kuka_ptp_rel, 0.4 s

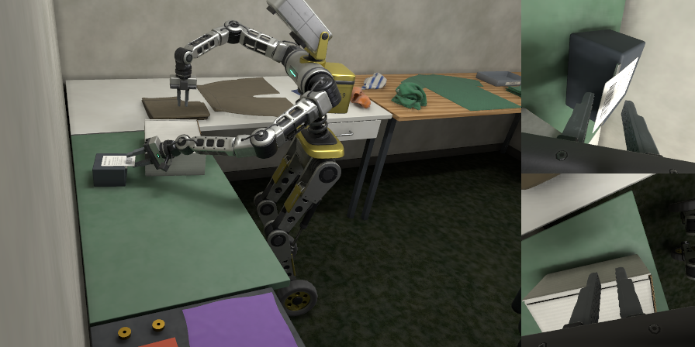R joints 106 31 -119 78 108 -74 -51, 531 -193 162, 0 0 -100, -100 -2 0, 20. L joints 57 25 -69 56 17 -19 145, 727 173 83, 89 -21 -41, 42 0 91, 35. Torso joints 427. Base. Camera 646 1633 895, -23 -83 -50, -97 20 11

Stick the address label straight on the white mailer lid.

L: PTP_REL {A1 -0.06, A2 -0.05, A3 0.07, A4 -0.09, A5 -0.01, A6 0.07, A7 -0.08}
L: GRIP(21.9)
